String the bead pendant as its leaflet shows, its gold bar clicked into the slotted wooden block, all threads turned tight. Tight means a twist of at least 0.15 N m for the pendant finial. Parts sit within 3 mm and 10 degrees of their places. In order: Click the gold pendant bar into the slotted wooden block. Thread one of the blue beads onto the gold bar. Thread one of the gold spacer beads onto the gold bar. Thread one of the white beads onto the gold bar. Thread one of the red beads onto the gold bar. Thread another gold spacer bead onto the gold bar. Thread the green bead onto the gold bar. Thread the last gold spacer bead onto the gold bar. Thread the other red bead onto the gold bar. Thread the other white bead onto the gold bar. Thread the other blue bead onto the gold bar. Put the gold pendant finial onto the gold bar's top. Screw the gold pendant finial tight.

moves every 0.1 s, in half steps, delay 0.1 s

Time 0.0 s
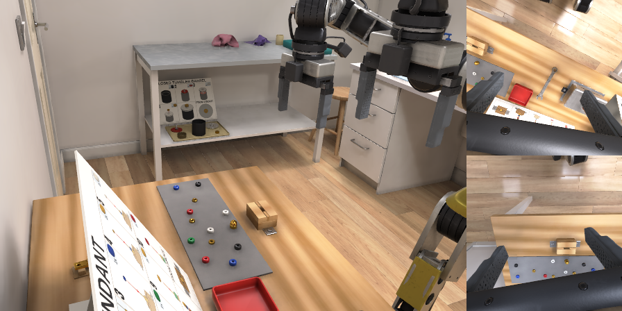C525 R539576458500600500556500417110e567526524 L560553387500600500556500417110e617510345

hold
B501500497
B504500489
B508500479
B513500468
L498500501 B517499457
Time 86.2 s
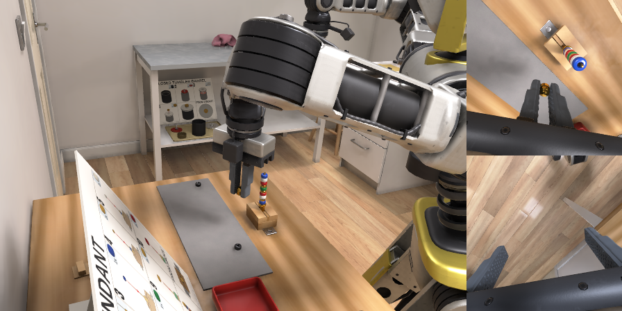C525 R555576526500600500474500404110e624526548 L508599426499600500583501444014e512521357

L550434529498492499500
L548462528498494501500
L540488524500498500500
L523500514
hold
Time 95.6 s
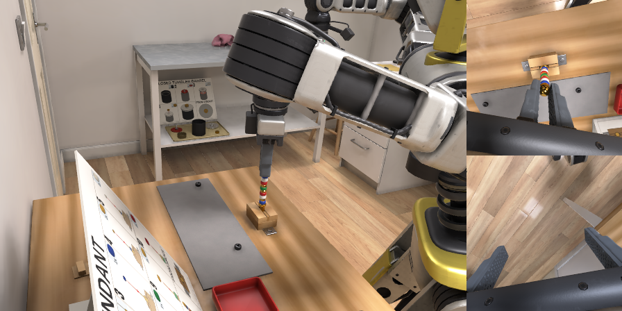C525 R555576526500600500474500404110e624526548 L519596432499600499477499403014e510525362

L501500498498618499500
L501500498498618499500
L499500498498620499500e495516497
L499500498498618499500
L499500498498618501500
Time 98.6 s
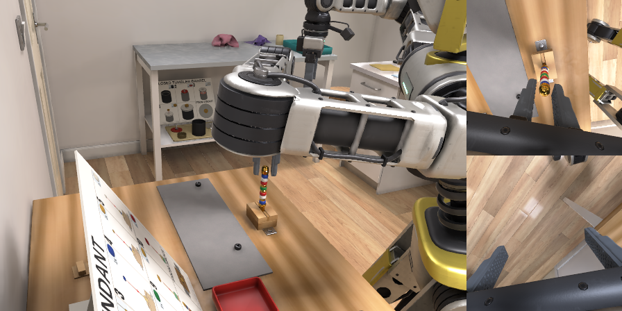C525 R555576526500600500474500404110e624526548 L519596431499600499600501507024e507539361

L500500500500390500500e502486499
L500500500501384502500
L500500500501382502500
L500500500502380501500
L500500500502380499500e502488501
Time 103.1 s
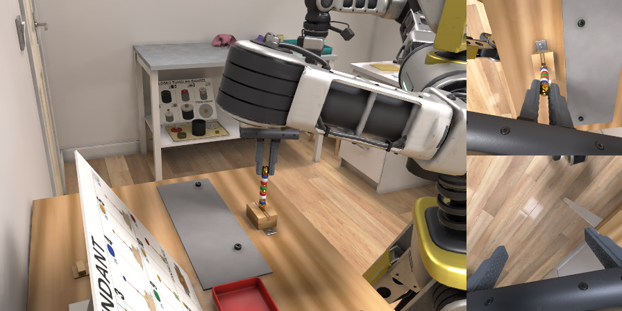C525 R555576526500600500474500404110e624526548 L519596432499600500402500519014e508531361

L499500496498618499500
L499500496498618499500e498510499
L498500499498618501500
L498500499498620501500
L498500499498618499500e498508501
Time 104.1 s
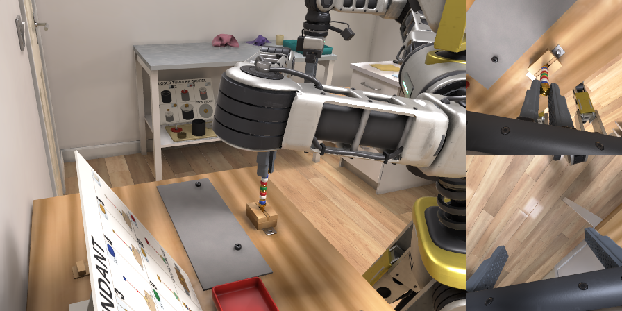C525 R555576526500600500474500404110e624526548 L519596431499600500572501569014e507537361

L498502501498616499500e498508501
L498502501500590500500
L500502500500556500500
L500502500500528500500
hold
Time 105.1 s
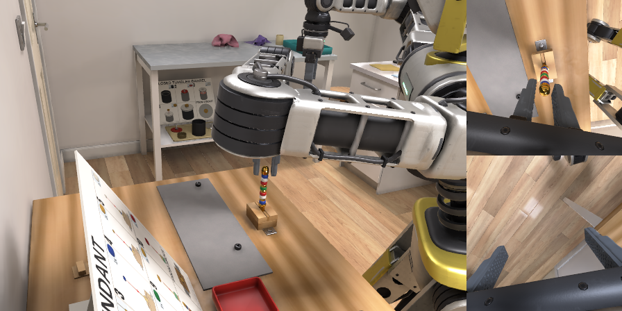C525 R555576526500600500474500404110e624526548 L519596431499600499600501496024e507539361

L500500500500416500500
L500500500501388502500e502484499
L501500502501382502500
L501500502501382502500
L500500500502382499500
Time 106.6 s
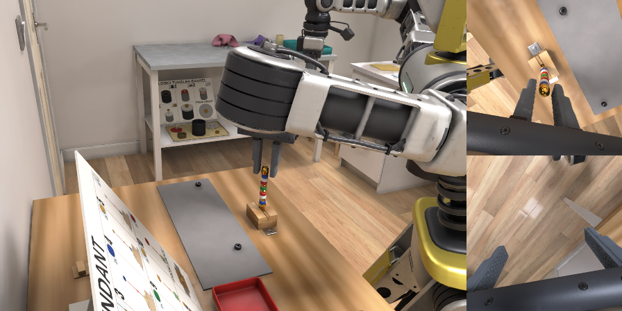C525 R555576526500600500474500404110e624526548 L519596431499600499401500515024e508530361

L500500500501382502500e504482501
L500500500500382500500
L500500500500382500500
L500500500501382502500e505482503
L500500500501382502500
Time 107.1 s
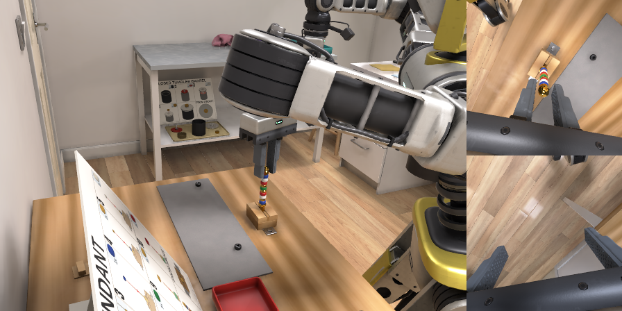C525 R555576526500600500474500404110e624526548 L519596431499600499441499419024e509526362

L500500500502382501500
L500500500502382501500e507480502
L500500500500382500500
L500498500500382500500e508476506
L500500500502384501500
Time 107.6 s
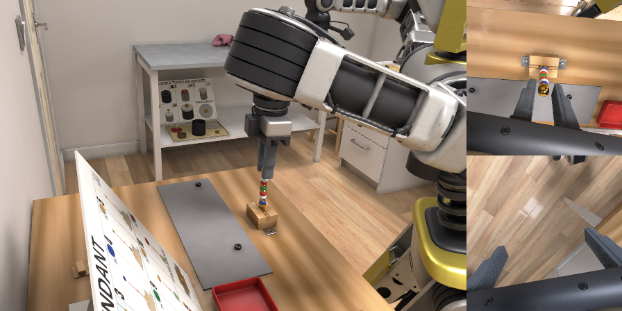C525 R555576526500600500474500404110e624526548 L519596431499600499544499410024e511521363

L500500500501410502500
L500500500500444500477
L498500501500474500500
L500500500
L500500500500498500500
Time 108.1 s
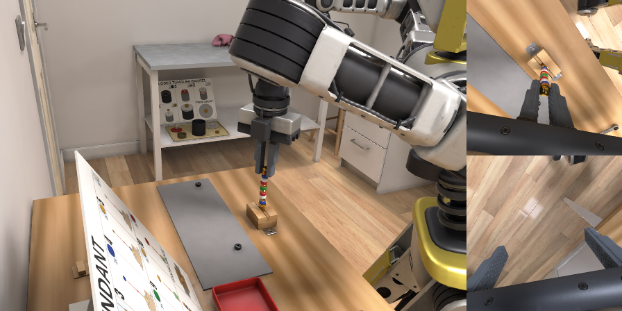C525 R555576526500600500474500404110e624526548 L519596431499600499586500449014e512518364

L500500500500502500500
L500500500500540500500e499502498
L500500500500586500500
L500500500500612500500
L500500500499618498500e492520494
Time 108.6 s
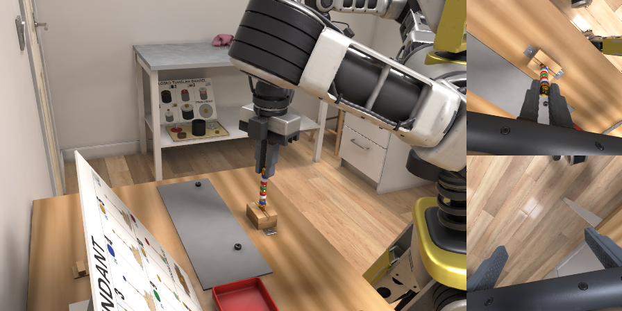C525 R555576526500600500474500404110e624526548 L519596431499600499550500413014e511521363

L500500500499618498500
L500500500498618499500
L501500498498618499500e495518497
L501500498498618499500
L501500498498618499500
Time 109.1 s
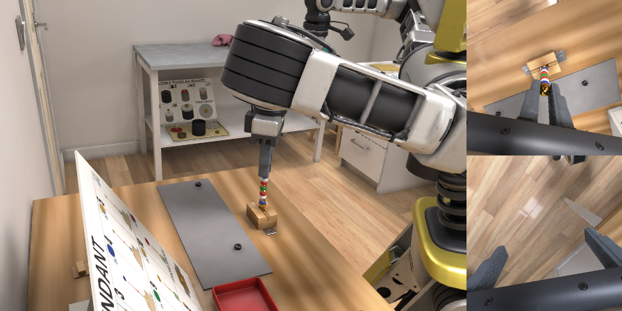C525 R555576526500600500474500404110e624526548 L519596432499600500456499410014e509526362

L499500498498618499500e496514499
L499500498498618499500
L499500498498618499500
L499500498498618501500e497510497
L499500498500618500500
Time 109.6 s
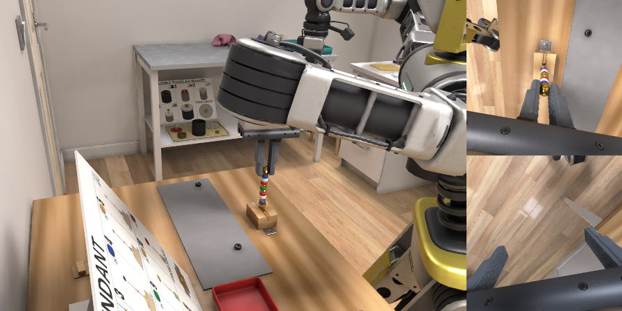C525 R555576526500600500474500404110e624526548 L519596432499600499400499509014e508531361

L499500498498618499500
L499500498498618499500e498510499
L499500498500618500500
L499500498500618500500
L498500499498618499500e498508499
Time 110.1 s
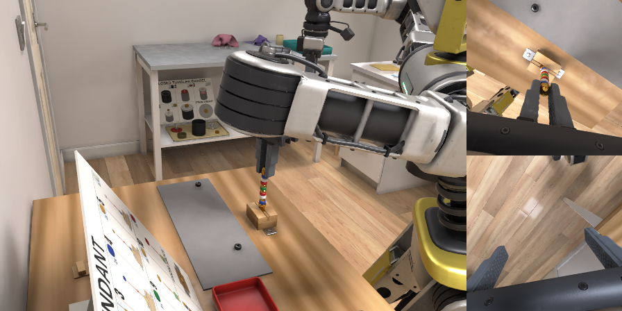C525 R555576526500600500474500404110e624526548 L519596432499600500452500588014e507534361

L498500499498618499500
L498500499498618501500
L498500499500618500500e498512501
L498500499500618500500
L498500499498618501500e499504498
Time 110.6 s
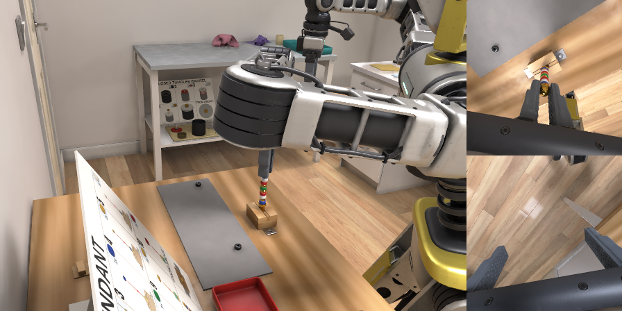C525 R555576526500600500474500404110e624526548 L519596431499600500564501577014e507537361

L498500501498618499500
L498500501498616499500
L500500500500590500500
L500500500500556500500e499500498
L500500500500528500500
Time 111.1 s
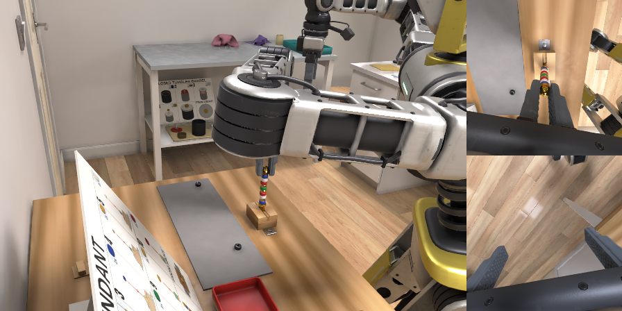C525 R555576526500600500474500404110e624526548 L519596431499600499600501503014e506539361

hold
hold
L500500500500500500510
hold
L500500500500496500500
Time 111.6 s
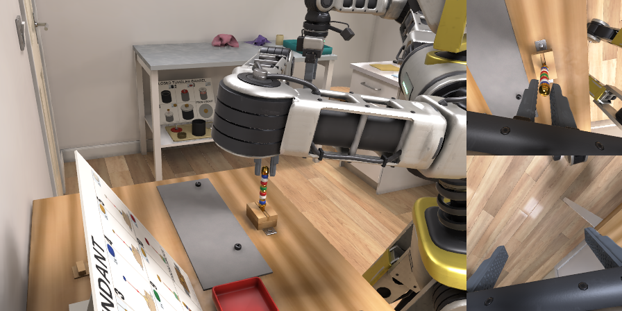C525 R555576526500600500474500404110e624526548 L519596431499600499600501495024e507539361

L500500500500460500500
L500500500500414500500
L500500500501388502500e501488498
L500500500501382502500
L500500500501382502500
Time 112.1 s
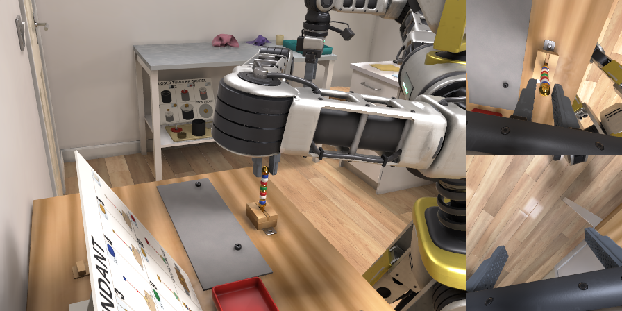C525 R555576526500600500474500404110e624526548 L519596431499600499583501555024e507537361

L500500500502382499500e502488501
L500500500502382499500
L500500500501382502500
L500500500501382502500e502486501
L500500500501382502500
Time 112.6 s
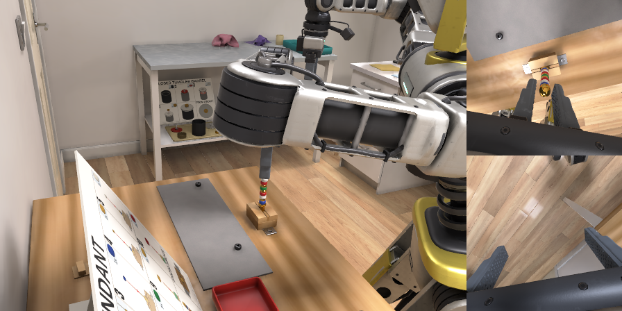C525 R555576526500600500474500404110e624526548 L519596431499600499489501599024e507534361

L500500500500382500500
L500500500500382500500e502486501
L500500500501382502500
L500500500501382502500
L500500500502382499500e504484499
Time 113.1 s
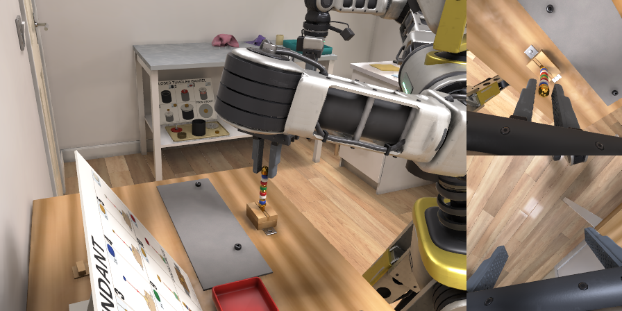C525 R555576526500600500474500404110e624526548 L519596431499600499407499537024e508531361

L498500501502382499500
L500500500501382502500
L500500500501382502500
L500498500501382502500e505482503
L500500500502382499500
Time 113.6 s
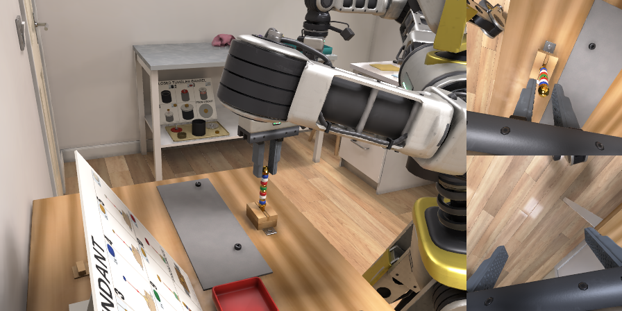C525 R555576526500600500474500404110e624526548 L519596431499600499425499434024e509527362

L500500500502382499500e507480502
L500500500500382500500
L500500500501382502500
L500500500501382502500e505482505
L500500500501382502500
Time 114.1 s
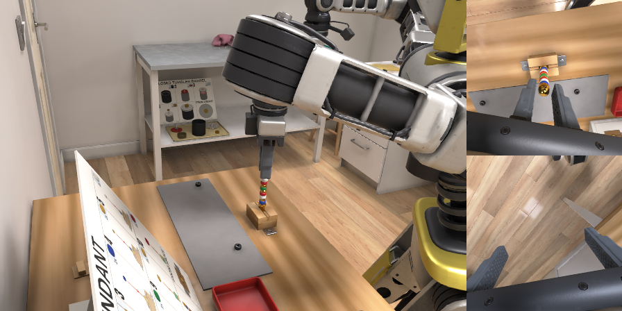C525 R555576526500600500474500404110e624526548 L519596431499600499534499406024e510522363

L500500500501384502500e508476506
L500500500502410499500
L500500500502444499476
L500500500500472500500
hold
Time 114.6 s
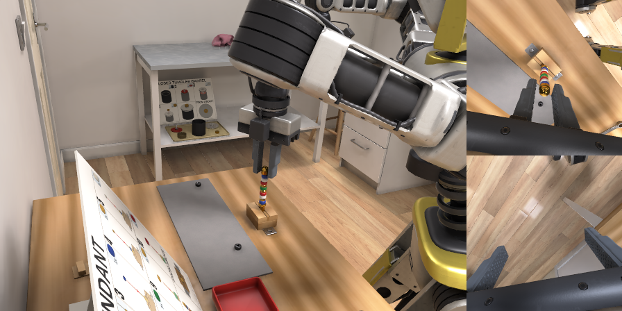C525 R555576526500600500474500404110e624526548 L519596431499600500586500448024e512519363

hold
hold
hold
hold
hold
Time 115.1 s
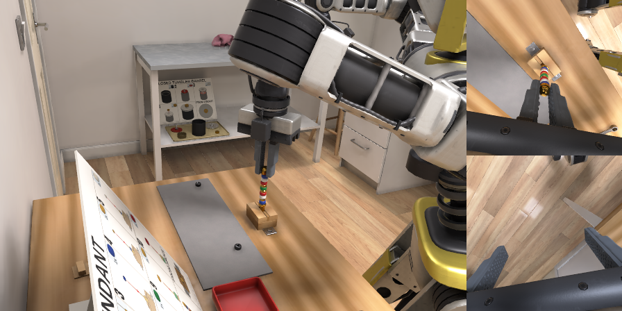C525 R555576526500600500474500404110e624526548 L519596431499600499586500450014e512519364

L500500500500504500500
L500500500500540500500
L500500500500586500500e496510495
L500500500499610498500
L500500500499616498500
L500500500498618499500
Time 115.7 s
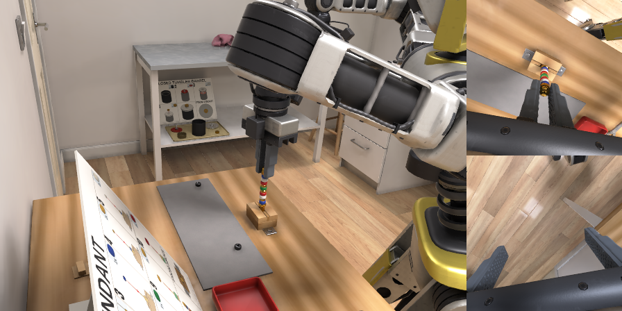C525 R555576526500600500474500404110e624526548 L519596431499600499540500409014e510523362

L502500499498618499500e495514495
L502500499498618499500
L501500498498618499500
L501500498498618499500e495516497
L501500498498620499500
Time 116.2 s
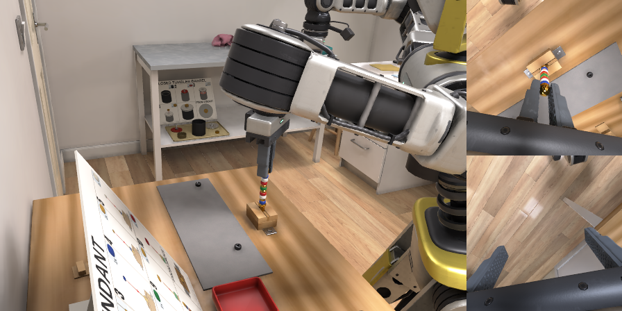C525 R555576526500600500474500404110e624526548 L519596432499600500438499422014e509527362

L499500498498620499500
L499500498498618499500e497510497
L499500498498618499500
L499500496498618499500
L499500496498618499500
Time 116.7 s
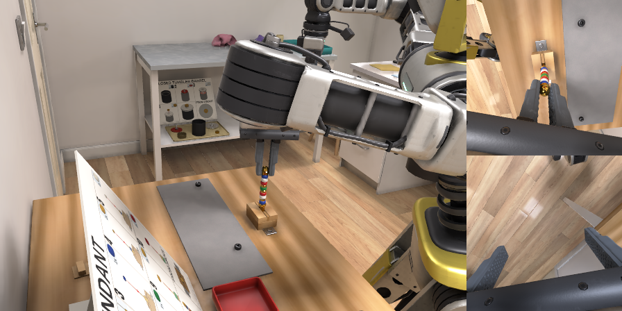C525 R555576526500600500474500404110e624526548 L519596432499600499402500520014e508532361

L499500498500618500500e498512501
L499500498500618500500
L499500498500618500500e499508496
L499500498498620499500
L499500498498620499500
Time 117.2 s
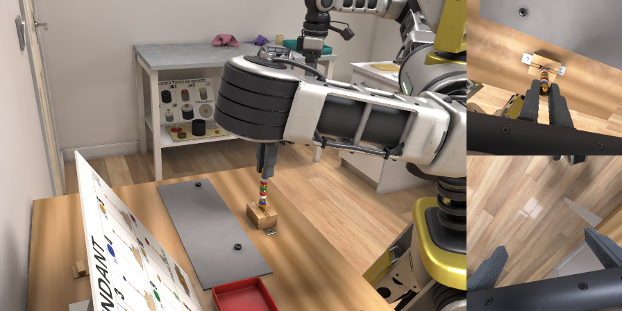C525 R555576526500600500474500404110e624526548 L519596431499600500472500596014e507535361

L500500500499618498500e499508502
L499500498500618500500
L499500498500620500500
L499500498498620501500e499510502
L499500498498620499500
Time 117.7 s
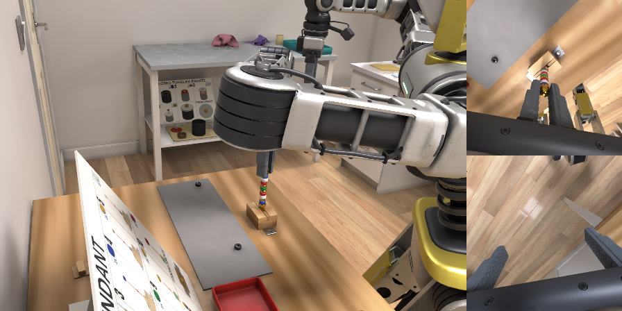C525 R555576526500600500474500404110e624526548 L519596432499600500572501569014e507538361

L499500498498618499500
L499500498500592500500e500504500
L500500500500558500500
L500500500500528500500
hold
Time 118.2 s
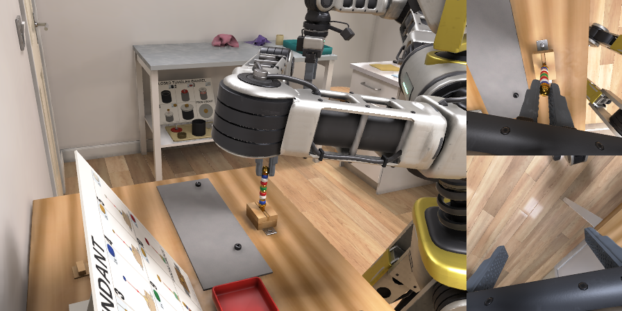C525 R555576526500600500474500404110e624526548 L519596431499600499600501497014e506539361

hold
L500500500500500500510
hold
hold
hold
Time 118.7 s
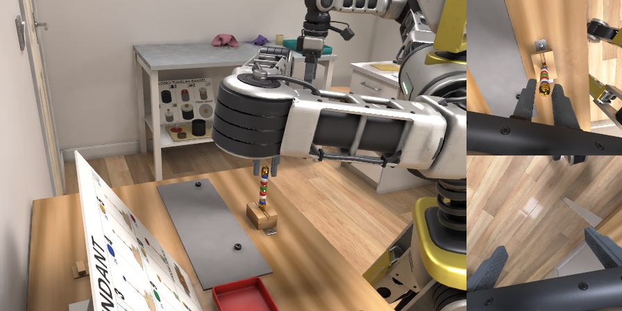C525 R555576526500600500474500404110e624526548 L519596431499600499600501495024e507539361

L500500500500454500500
L500500500501408502500
L500500500501390502500e502486499
L500500500501390502500
L500500500500390500500
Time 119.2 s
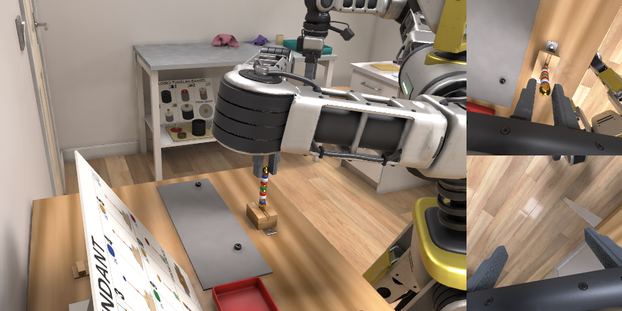C525 R555576526500600500474500404110e624526548 L519596431499600499577501564024e507537361

L500500500502388499500
L500500500501388502500e502486499
L500500500501388502500
L501500502501390502500
L500500500500390500500e502486499
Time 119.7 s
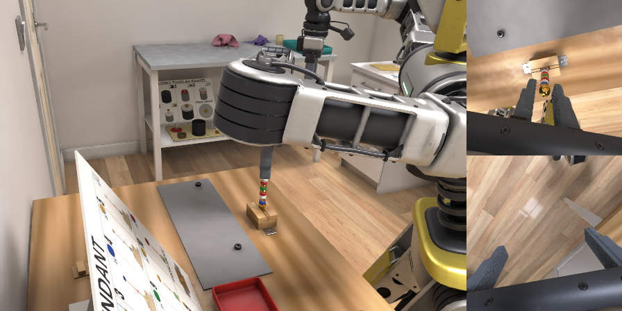C525 R555576526500600500474500404110e624526548 L519596431499600499476501597024e507535361

L500500500500388500500
L500500500501388502500
L500500500501388502500
L500500500502394501500e504486499
L500500500502422499500
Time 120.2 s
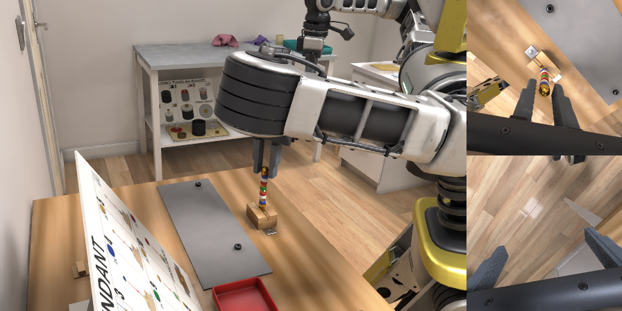C525 R555576526500600500474500404110e624526548 L519596431499600499408499540024e508532361

L500500500500452500476
L498500501500478500500
hold
hold
L500500500500508500500
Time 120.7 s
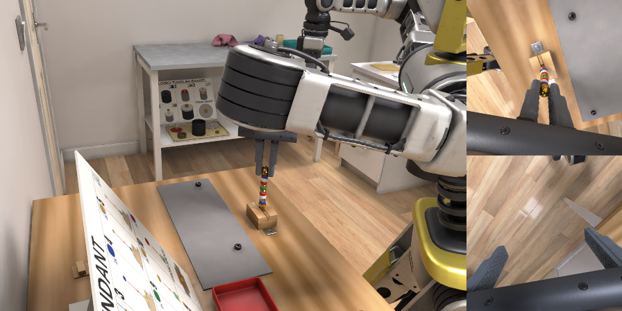C525 R555576526500600500474500404110e624526548 L519596431499600499402499519014e508531361

L500500500500546500500
L500500500500586500500
L499500498500608500500e499508496
L500500500498612499500
L500500500498612499500
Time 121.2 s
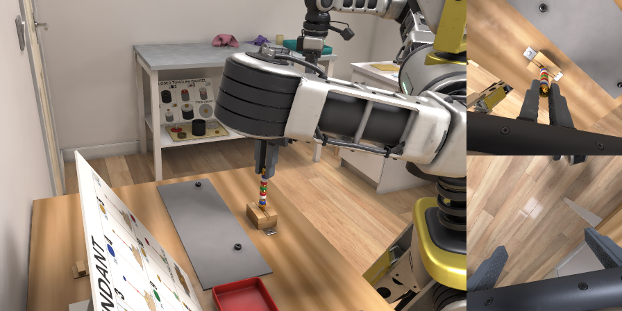C525 R555576526500600500474500404110e624526548 L519596431499600499447501585014e507533361

L502500499499614498500e498510501
L502500499500614500500
L502500499500612500500
L502500499498612499500
L499500498498614499500e499508502
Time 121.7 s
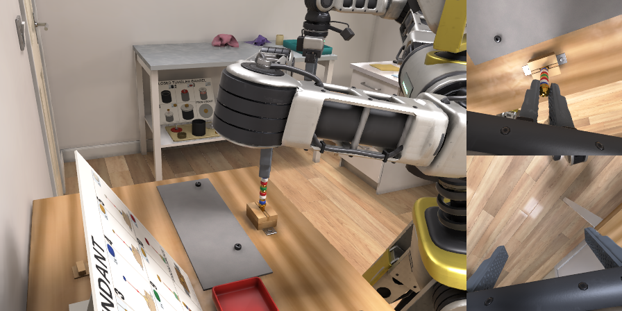C525 R555576526500600500474500404110e624526548 L519596432499600499536501593015e507537361

L499500498499614498500
L499500498499612498500e499506498
L499500498500612500500
L500500500500608500500
L498500501500580500500
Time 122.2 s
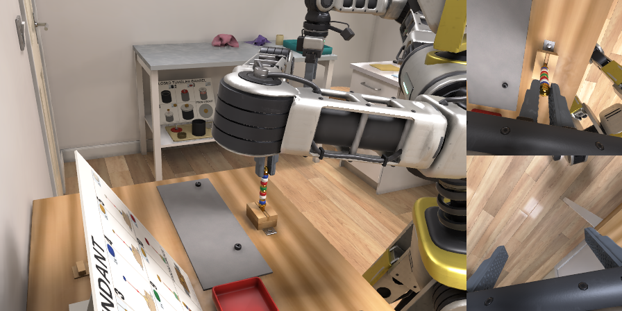C525 R555576526500600500474500404110e624526548 L519596431499600499598501518014e507539361

L498500501500548500500e501498502
L500500500498524501500
hold
L500500500500502500500
hold
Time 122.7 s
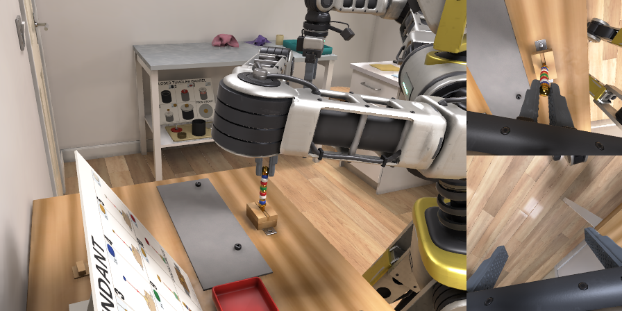C525 R555576526500600500474500404110e624526548 L519596431499600499600501495014e506539361

L500500500500500500510
L500500500500500500509
hold
hold
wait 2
L500500500500454500500
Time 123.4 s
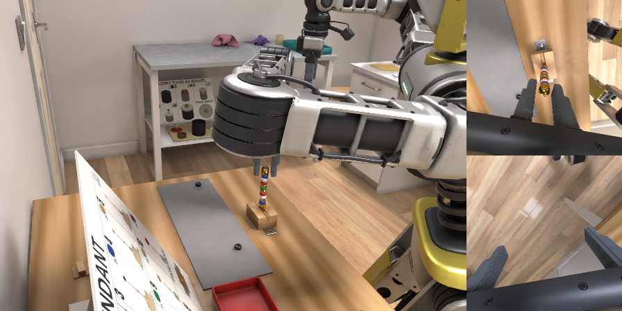C525 R555576526500600500474500404110e624526548 L519596431499600499600501495023e507539361

L500500500501408502500
L500500500501388502500e501488498
L500500500502386501500
L500500500502386499500
L500502500500386500500e501492504
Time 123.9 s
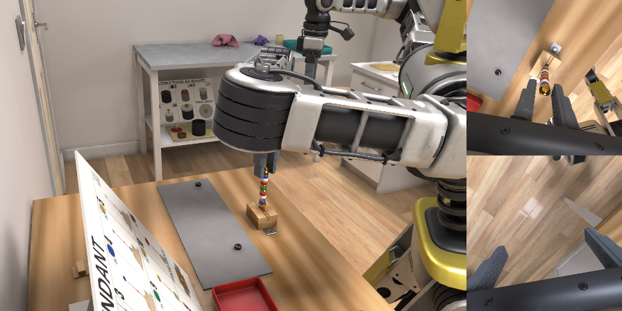C525 R555576526500600500474500404110e624526548 L519596431499600500561501579023e507537361

L500500500500386500500
L500500500501392502500
L500500500501420502500e502486499
L500500500500452500477
L500500500500478500500
